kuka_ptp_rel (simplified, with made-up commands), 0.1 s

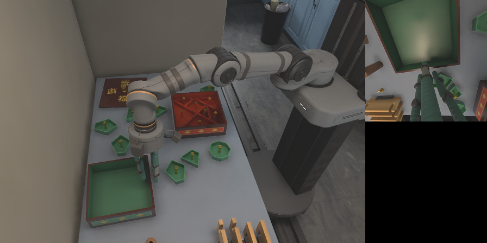R joints -14 6 68 36 -15 85 -44, 735 150 80, 4 17 -98, 40 -91 -14, 36. Torso joints 743. Base. Camera 792 654 856, -22 -65 -73, -95 31 0

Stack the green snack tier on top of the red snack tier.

PTP_REL {A1 -0.40, A2 0.31, A3 0.88, A4 0.69, A5 0.82, A6 -1.98, A7 0.53}
